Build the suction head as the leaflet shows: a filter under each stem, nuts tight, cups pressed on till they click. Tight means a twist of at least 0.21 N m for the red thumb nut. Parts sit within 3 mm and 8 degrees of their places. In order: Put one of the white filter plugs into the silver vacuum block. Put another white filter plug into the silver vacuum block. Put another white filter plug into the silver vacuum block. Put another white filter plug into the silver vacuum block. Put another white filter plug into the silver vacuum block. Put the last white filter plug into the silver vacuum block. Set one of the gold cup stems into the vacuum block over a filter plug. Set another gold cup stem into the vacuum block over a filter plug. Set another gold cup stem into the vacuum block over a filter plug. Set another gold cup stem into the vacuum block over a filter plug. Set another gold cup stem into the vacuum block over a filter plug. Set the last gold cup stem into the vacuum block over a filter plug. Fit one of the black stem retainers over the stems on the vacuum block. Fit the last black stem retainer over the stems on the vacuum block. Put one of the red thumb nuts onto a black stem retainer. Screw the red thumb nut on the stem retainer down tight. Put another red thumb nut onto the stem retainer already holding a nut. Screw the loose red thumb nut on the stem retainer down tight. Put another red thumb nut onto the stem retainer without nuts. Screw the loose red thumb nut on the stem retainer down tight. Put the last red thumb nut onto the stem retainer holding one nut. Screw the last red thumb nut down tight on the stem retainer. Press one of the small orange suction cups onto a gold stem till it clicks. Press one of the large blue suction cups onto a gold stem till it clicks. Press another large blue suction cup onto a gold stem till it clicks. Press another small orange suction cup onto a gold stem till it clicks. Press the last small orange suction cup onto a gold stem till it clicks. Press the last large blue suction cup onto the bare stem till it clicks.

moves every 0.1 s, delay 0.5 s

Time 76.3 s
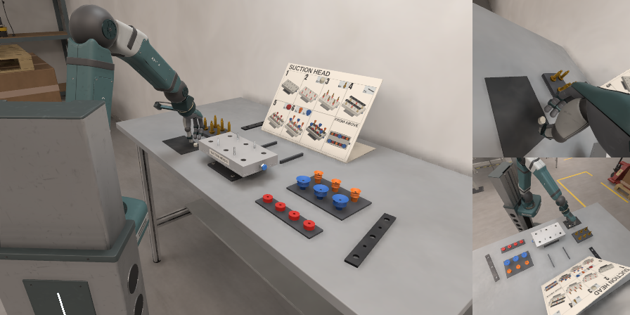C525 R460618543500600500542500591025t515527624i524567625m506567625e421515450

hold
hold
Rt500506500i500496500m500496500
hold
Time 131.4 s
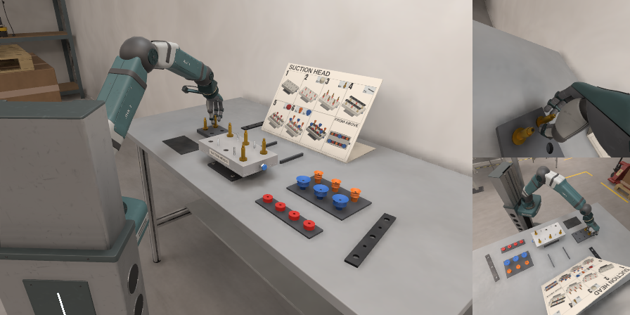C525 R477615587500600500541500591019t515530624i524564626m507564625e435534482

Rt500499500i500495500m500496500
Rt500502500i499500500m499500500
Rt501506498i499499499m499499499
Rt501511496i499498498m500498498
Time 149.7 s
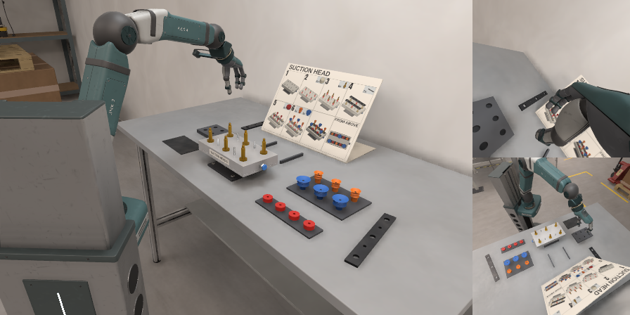C525 R500574565507599510556488582044t515517624i524576625m506576625e433520461

R515499536504499498500
R513501531
R510509522503500499500
R506518513502500499500
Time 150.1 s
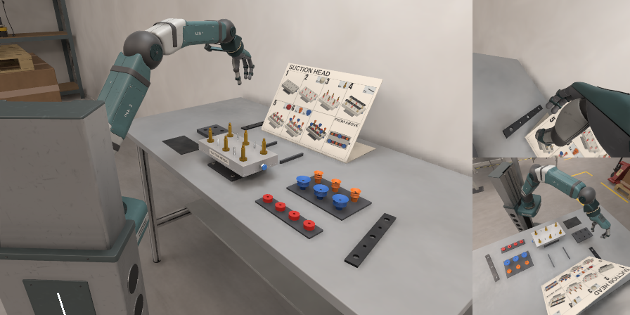C525 R509570585510598514554482583044t515517624i524576625m506576625e443534478

R502512505
hold
hold
hold
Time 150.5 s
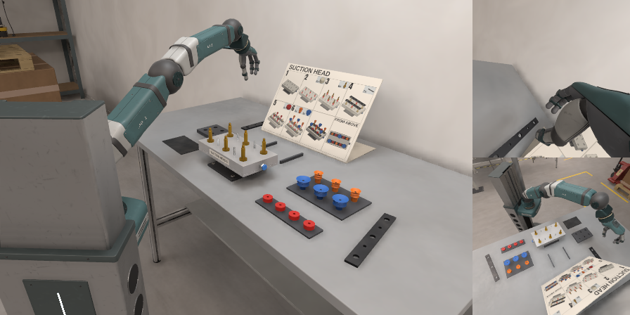C525 R515572598511598518553479582044t515517624i524576625m506576625e451553492

hold
hold
R500501500
R500505500e500506500
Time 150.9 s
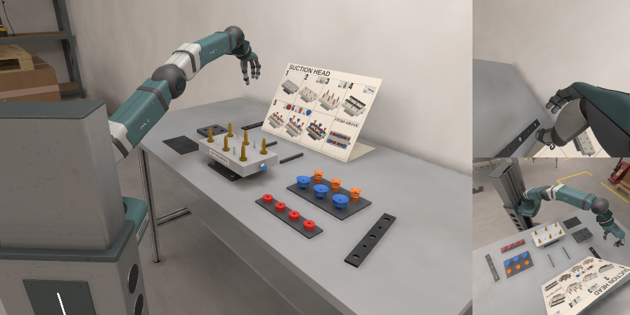C525 R515575600512597519552478582044t515517624i524576625m506576625e451554492

R500512500e500514501
R500520500e500520500
R500525500e499520499
R500527500e499518498
R500524500e499518499
R500521500e500519499
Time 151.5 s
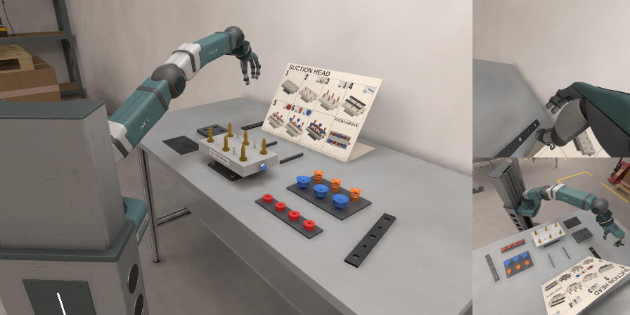C525 R515576600512597519552477582044t515517624i524576625m506576625e451556492

R500519500e500520500
R500519500e500520500
R500520500e500520500
R500520499e500520500
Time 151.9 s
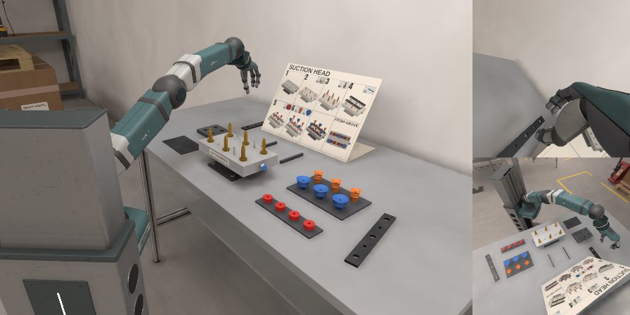C525 R515587600512597519553478582044t515517624i524576625m506576625e451564491

R500520499e500521500
R500521500e500522500
R500521500e500522500
R500519500e500524501
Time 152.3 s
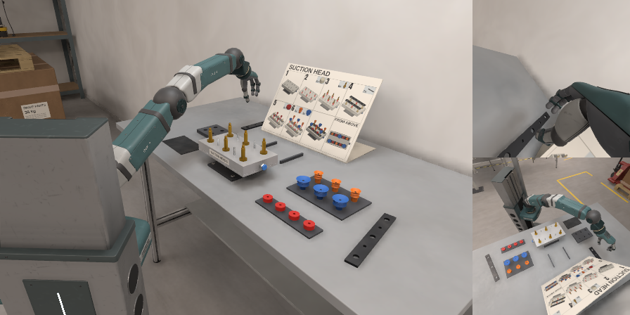C525 R515595600512597519552478582044t515517624i524576625m506576625e451573491

R500515500e502527503
R500510500e501519502
hold
hold
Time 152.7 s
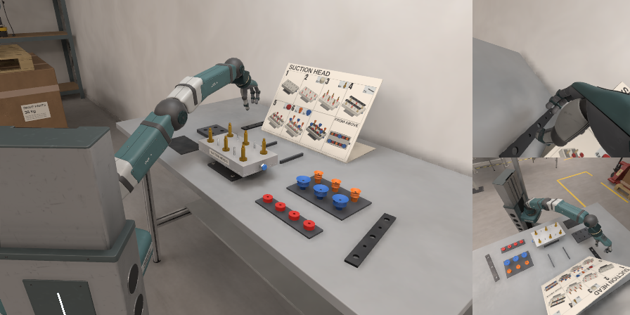C525 R515604600512597519553478582044t515517624i524576625m506576625e451582491

hold
hold
hold
R500506500
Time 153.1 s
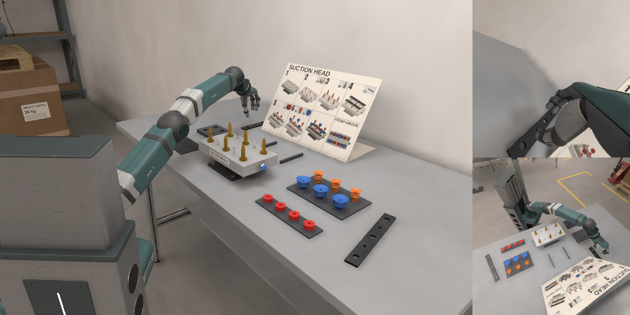C525 R515610600512597519553478582044t515517624i524576625m506576625e451589492

R500510500
R500508500
hold
hold
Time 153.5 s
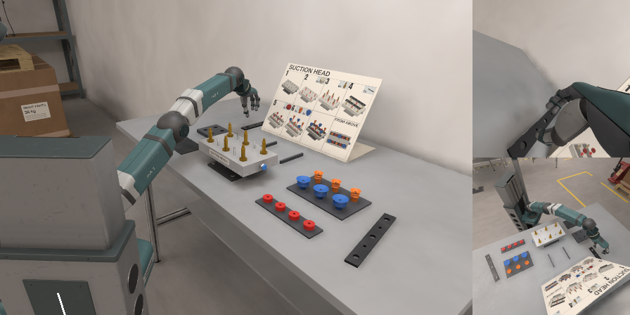C525 R515610600512597519553477582044t515517624i524576625m506576625e451589492

hold
hold
hold
R500501500e499495499
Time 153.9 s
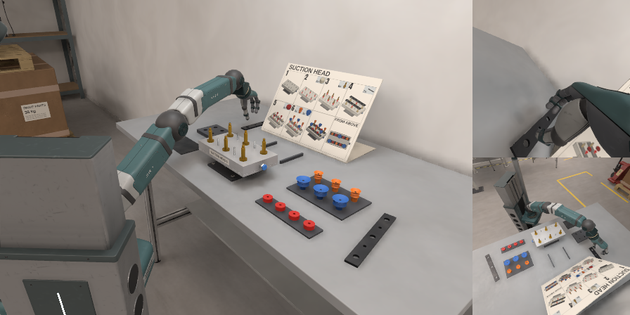C525 R515613600512597519553478582044t515517624i524576625m506576625e450587491

Re499491498
Re499487498
Re499485498
Re499482498
Re499480498
Re499478498
Re499477499
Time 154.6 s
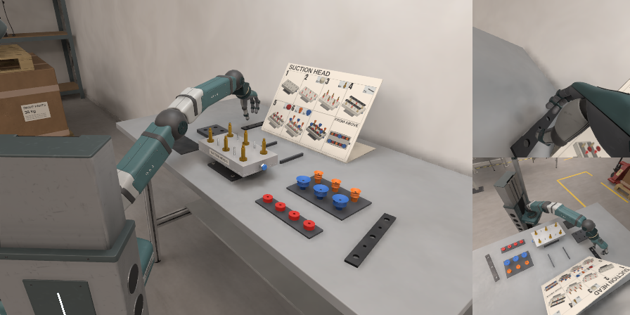C525 R515613600512597519552477582044t515517624i524576625m506576625e450584490

Re499477499
R500501500e500478500
Re500479500
Re500480501
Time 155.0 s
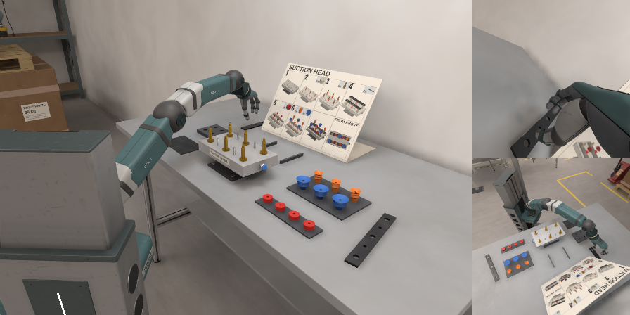C525 R515613600512597519553478582044t515517624i524576625m506576625e450576490

Re501481501
R500500500e501481501
Re501481501
Re501482502
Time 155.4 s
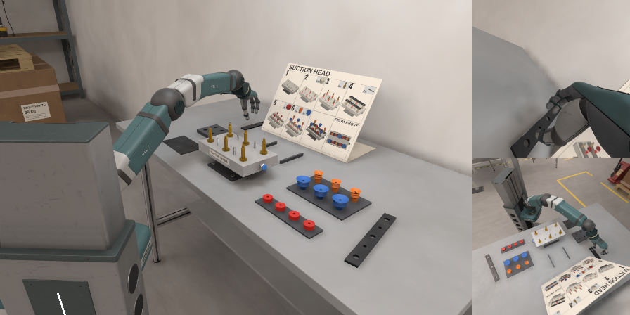C525 R515613600512597519552478582044t515517624i524576625m506576625e449567489

Re501485502
R500500500e501488502
Re501490501
hold
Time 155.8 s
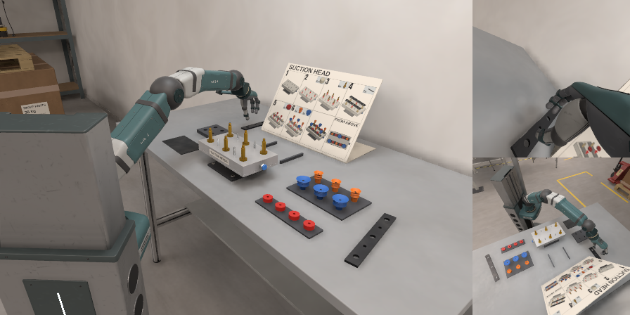C525 R515613600512597519553478582044t515517624i524576625m506576625e450559490

R500499500e500495501
hold
hold
hold
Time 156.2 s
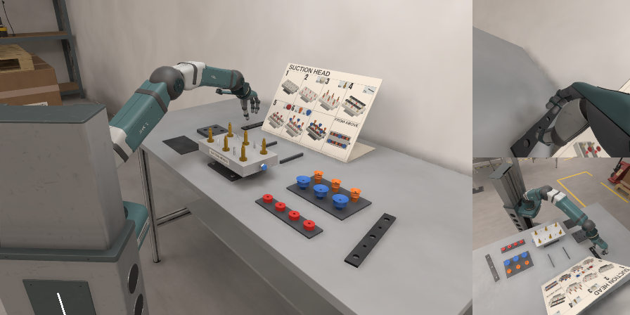C525 R515613600512597519553478582044t515517624i524576625m506576625e450553491

hold
hold
R500508500
R500517500
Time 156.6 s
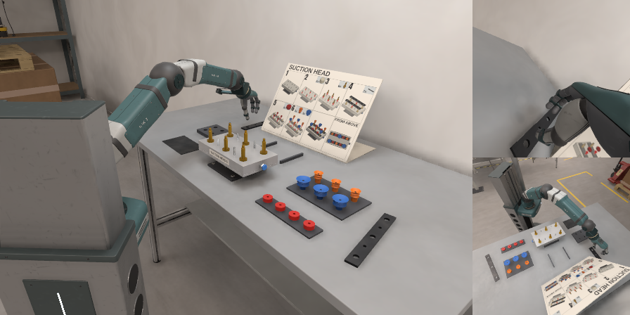C525 R515613600512597519552478582044t515517624i524576625m506576625e450552491

R500520500
R500517500
R500513500
R499510500
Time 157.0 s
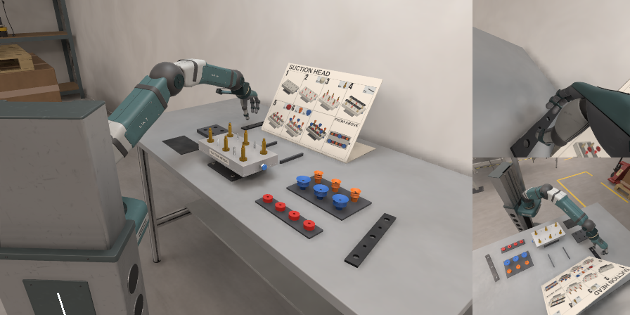C525 R515614600512597519552477582044t515517624i524576625m506576625e450552491

R495505503500499500500
R490502506500498500500t500499500
R487502508500498500500
R486501508500498500500
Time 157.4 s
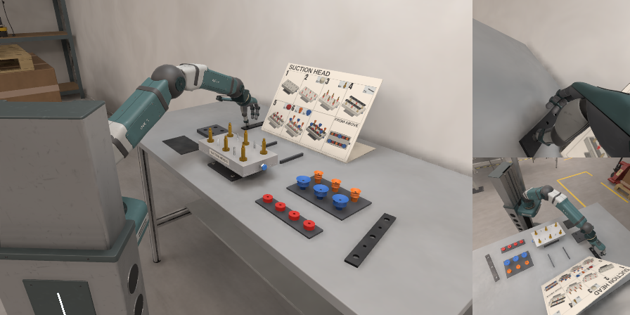C525 R515621600512597519553478582044t515517624i524576625m506576625e451554492

R485501509500497500500
R485501509t501498500
R485501509500498500500t501497500
R484501509500497500500
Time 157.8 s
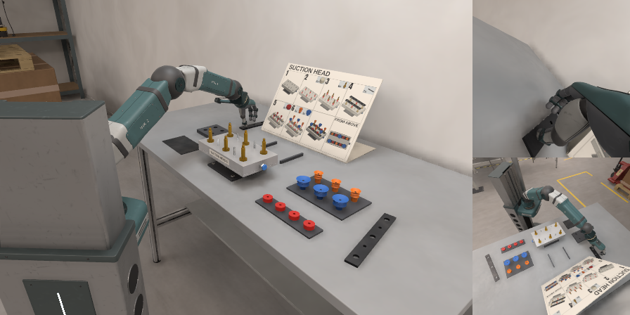C525 R512622602512597519551478583043t515519624i524576625m506576625e450555493

R483501509500497500500
R482501509500497500500
R481501509501497500500t502498501
R479501509501497500500
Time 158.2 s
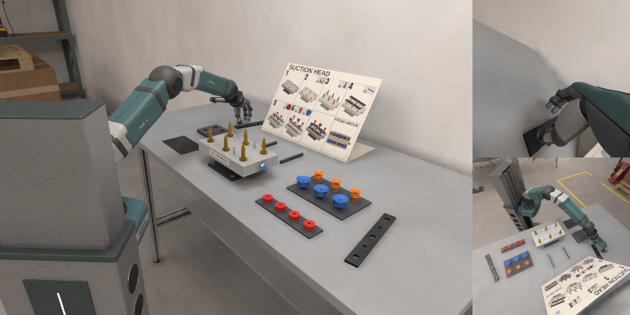C525 R506622605511597519548478585043t514518624i524576625m506576625e448555494

R478501508500497500500
R477502508500497500500
R475502508500497500500
R474502507500496500500
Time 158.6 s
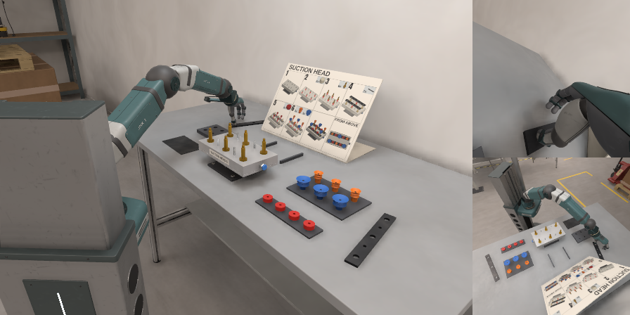C525 R499622609510597520544478587044t514517624i524576625m506576625e445555496

R473502506500496500500
R474502506500496500500
R473502506500497501500t502498500
R473502505500497501500
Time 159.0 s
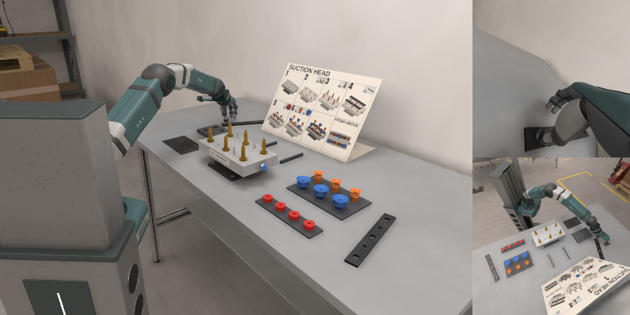C525 R490622612509597521540477589044t515517625i524576625m506576625e442553497

R473502504500496500500
R472501504500496500500t503498500
R472501503500496500500
R472501503500496500500
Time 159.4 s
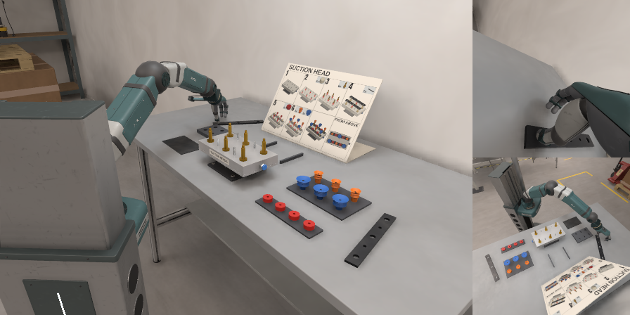C525 R479622614508597521535478591044t515517625i524576625m506576625e438552497

R473501502500496500500t501499500
R475501502500497500500
R484501501
hold
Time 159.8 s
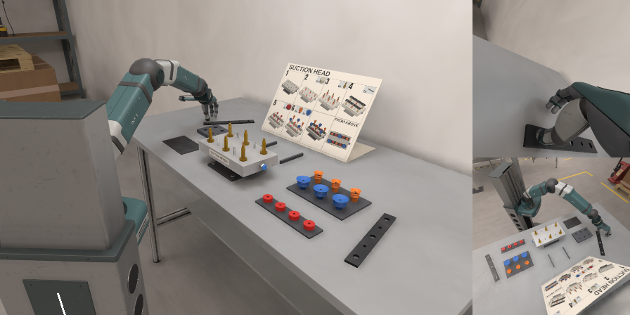C525 R468622616507598521530478593044t516517624i524576625m506576625e433549497

R499501501500500500500t500499501
R499501501
R498501501
R490502501500499500500
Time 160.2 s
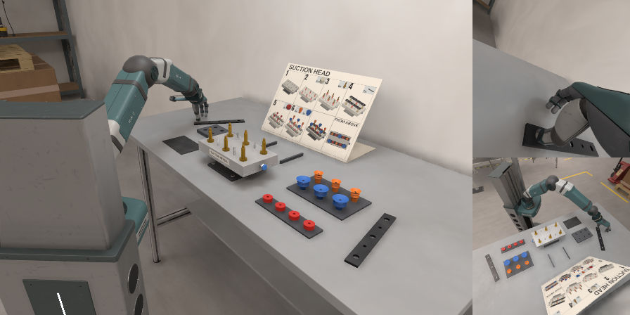C525 R459622616506598521526478594044t516517624i524576625m506576625e430548497

R482502502501497500500t501499500
R477502503501497500500
R478502503500497500500
R478502503500497500500
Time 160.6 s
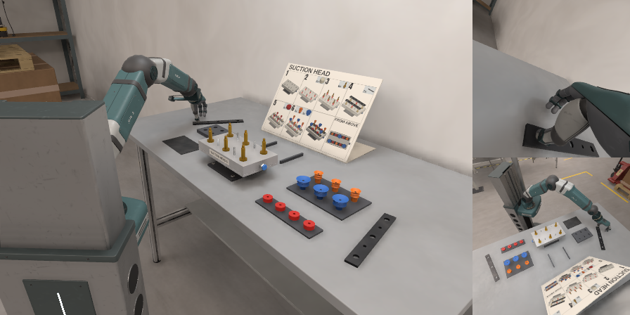C525 R458622617506598521526478594044t515517625i524576625m506576625e430548497

R479502503500497500500t502498500
R479502504500497500500
R480502504500497500500
R481501504500497500500
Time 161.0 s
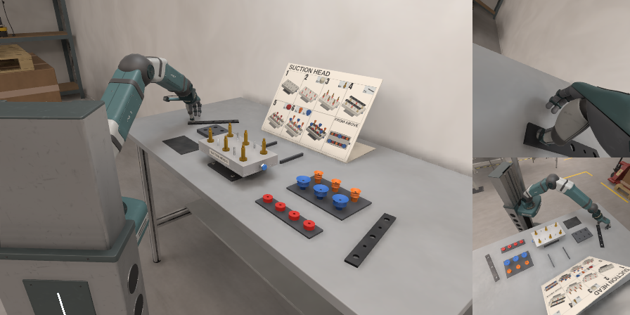C525 R450622618505597522522477595043t514518625i524576625m506576625e427547497

R480501504500497500500
R480502504500497500500t502499500
R481501504500497500500
R483500503t502499500
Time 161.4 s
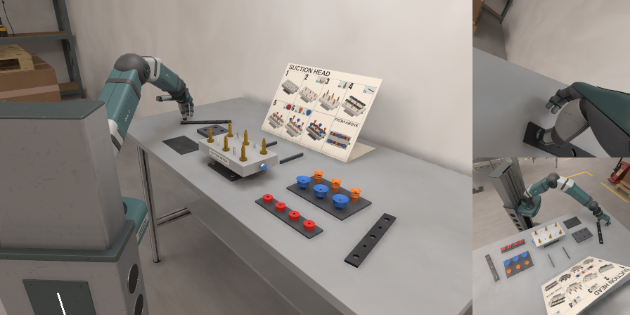C525 R442622619504597522517478596044t514517624i524576625m506576625e424547498

R487497503501498500500
R493493501t502499500
R498488501500500500500
R501483500t499500500
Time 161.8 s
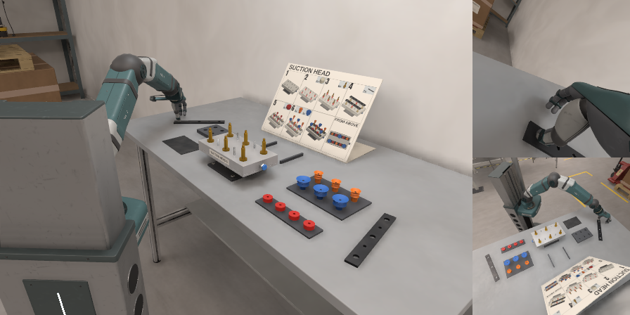C525 R434622620503598522513478597044t515517624i524576625m506576625e421547498

R504479499499501501500t499501500
R512482495496502501500
R521489493494503501500t499501500
R526496492492504501500
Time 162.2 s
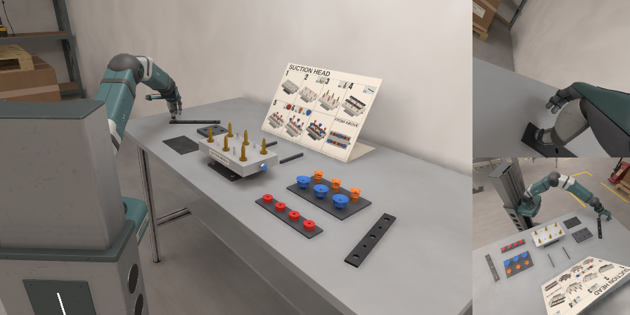C525 R430620621503597522511478597045t517516624i524576625m506576625e419547498

R528499491492504501500
R528500490492504501500
R528501490492504502500
R526501492493504502500
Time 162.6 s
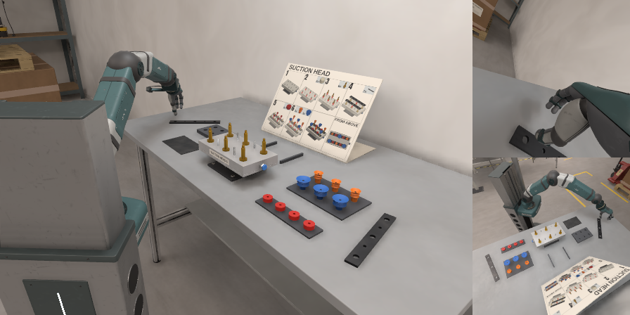C525 R435613619502598517514482597044t516517624i524576625m506576625e421545497

R521501493494503501500
R513499496496502501500
R505500498
R501501500500500500500
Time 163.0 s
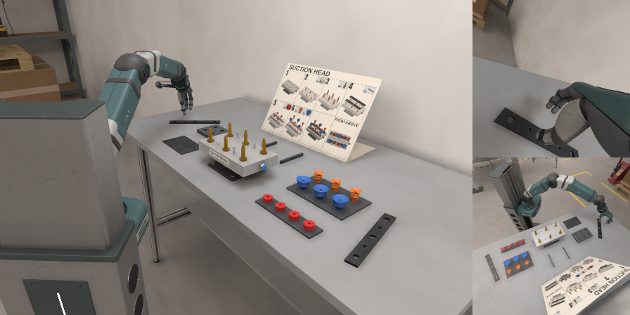C525 R446613615501600506520494598044t515517624i524576625m506576625e426547498

hold
hold
hold
Rt500499500i499502500m500499500
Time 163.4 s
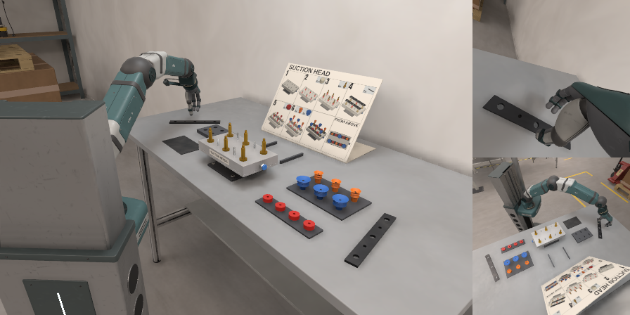C525 R452613613500600500524501597044t515517624i524576625m506576625e428550499

Rt500493501i498509501m499490495
Rt500483501i496518501m499475479
Rt500477500i493524499m500470460
Rt500478498m500481462
Ri495510497m501492475
Rm501499489
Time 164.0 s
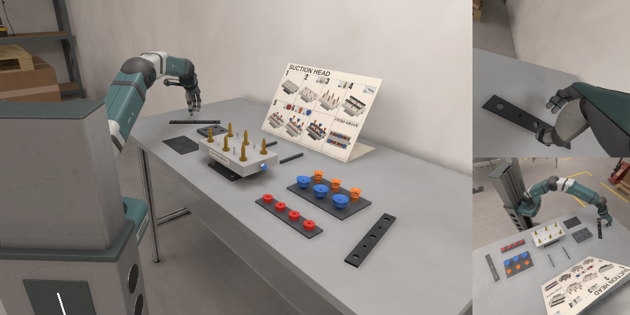C525 R452613613500600500524500597046t515516625i523579626m506573624e428549499

Ri499503499m501499494
Rm500500496
Rt500502501i500498501
R502504500t500515501i500488501
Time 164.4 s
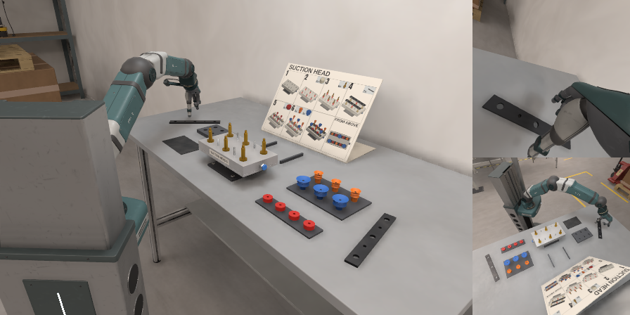C525 R452613613500600500524500597068t515490624i516603625m506544581e428549499

R505510501500501500500t500513501
R505511501t500511500i500488496
Rt500507495i500489488
R501501500t501510489i501487483
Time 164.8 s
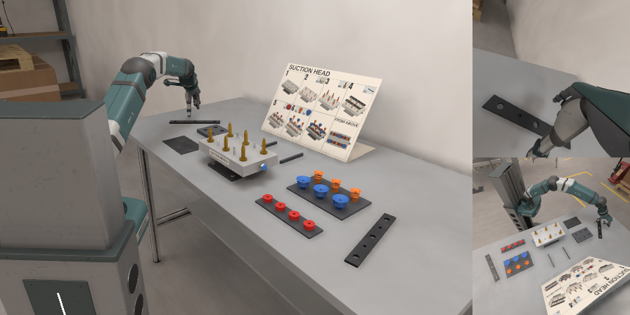C525 R452613613500600500524500597070t515489623i515604624m506543574e428549499

Rt501511483i501490487
Rt501509486i501497493
Rt500504492i500498498
Rt500503498i500499500
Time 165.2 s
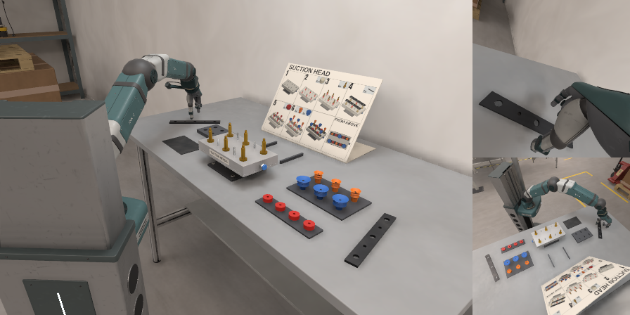C525 R453616613500600500524500597045t515505624i515585621m506543574e429551499

Ri500497500
Rt499500500i500499500
R500506499t500501500
R499516499i500501500
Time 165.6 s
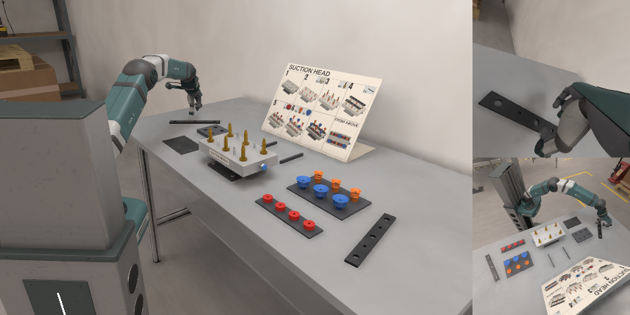C525 R454616613500600500524500597028t516517607i516576607m506543574e429551499

R499523499
R500524500
R500520500
R500515500
R500509500
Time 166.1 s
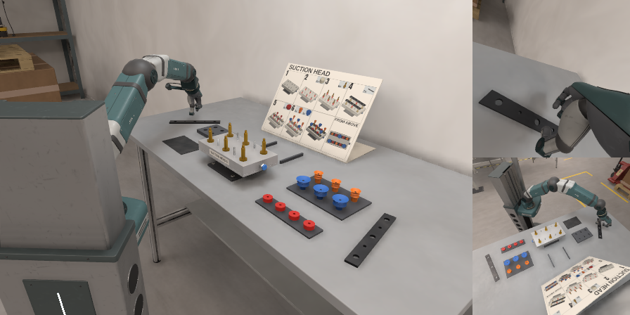C525 R454619613500600500524500597026t516518607i516575607m506543574e429551500

hold
hold
Rt500505499i500495500
hold
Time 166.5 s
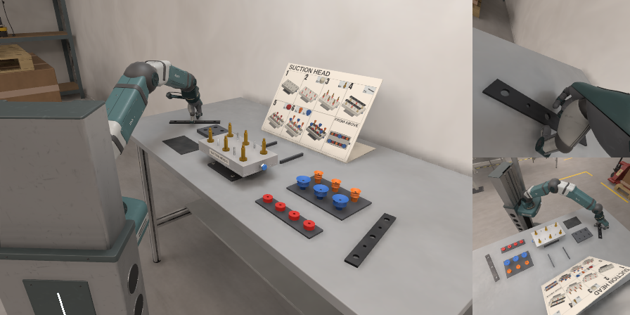C525 R453628613500600500524500597026t516519607i516575607m506543574e429553501

hold
Rt500501500i500496500
Ri500496501
Rt501502501i501496501
Rt501503500i500502500
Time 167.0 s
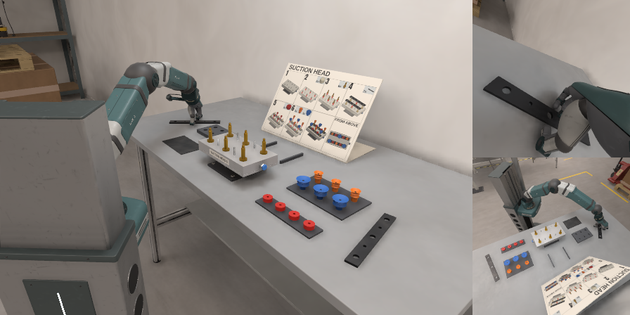C525 R453629613500600500524500597020t516522606i517572607m506543574e429554501

Rt501504500
Rt500502499i500496499
R500501500t500507497i501489497m500500497
Rt501512495i503485494
Rm500500497
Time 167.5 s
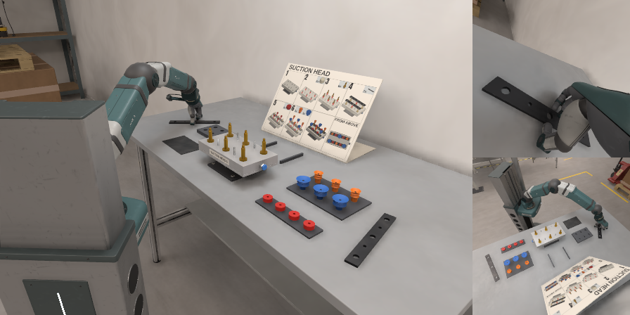C525 R453629613500600500524500597016t517525606i517569607m506543574e429554501

Rt501515495i502486494m500500497
Rm500500497
Ri502486494m500500497
R500500500m500500497
hold
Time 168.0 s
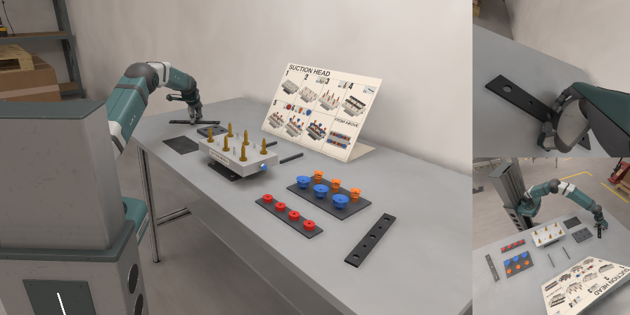C525 R453629613500600500524500597015t517525606i518567607m506543571e429554501

R501498500m500500497
R501496500
R500493500
R500490500m500501498
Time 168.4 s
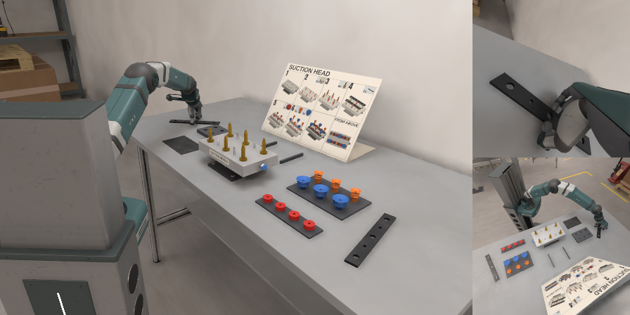C525 R453629613500600500524500597014t517526607i517567608m506543568e429554501

R500484500
R500478500
R500475500
R500479500
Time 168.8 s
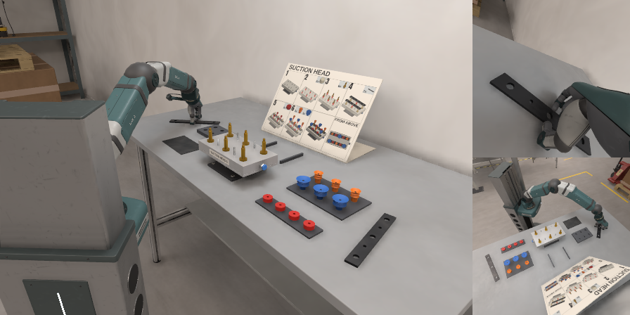C525 R453628613500600500524500597014t518526607i517567608m506543565e429553501

R500489500
hold
R500499500
hold
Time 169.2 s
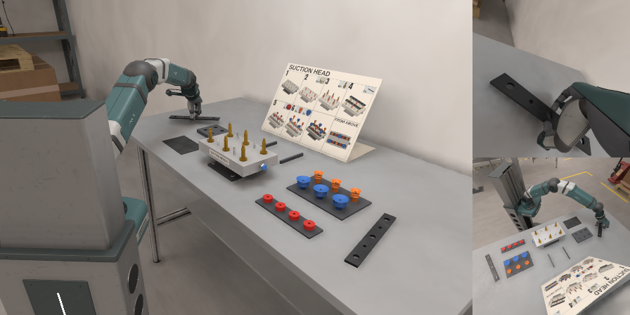C525 R453620613500600500524500597015t518526607i517567608m506544563e429551499

hold
R500498499
R501489496
R503479490500501500500
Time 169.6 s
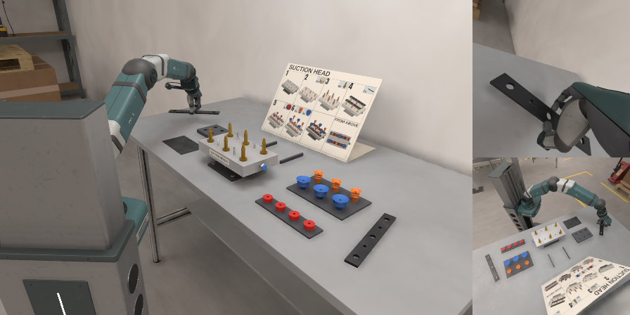C525 R453616613500600500524500597015t518526607i517567608m506544563e429550499

R507474479500502500500
R511476468500504501500
R514480460500505501500
R514484458500505501500
R514487457499505500500
R515488457499505500500
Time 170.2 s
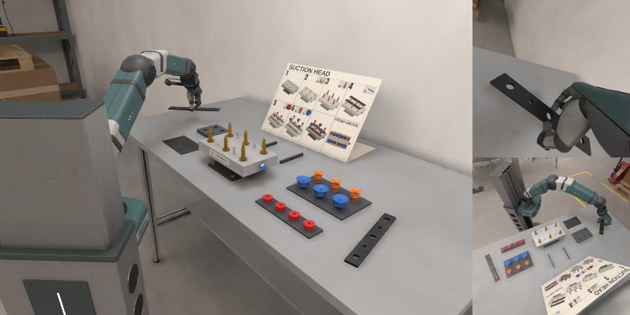C525 R455610609500600500526500597015t518526607i517567608m506544563e429544495

R515490456499506501500
R515491457500506501500
R516491457500506501500
R516490456499506501500
